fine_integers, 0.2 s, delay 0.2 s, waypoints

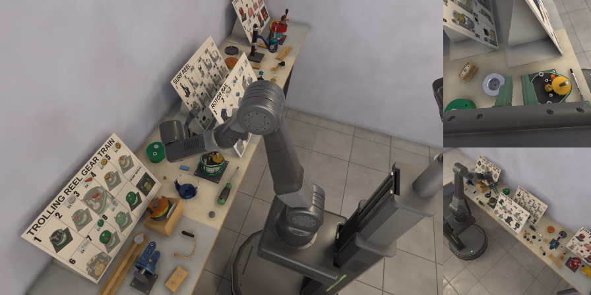R 527 -139 965, -6 -64 -77, -99 13 -4, 15. Base. Camera 150 523 1822, 24 -59 -77, -92 -38 0
52726,-13871,96541,16790,-19449,6479,1496,0,0,0

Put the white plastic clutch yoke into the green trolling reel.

61326,-18973,93541,14617,-22577,4694,1496,2,7,0
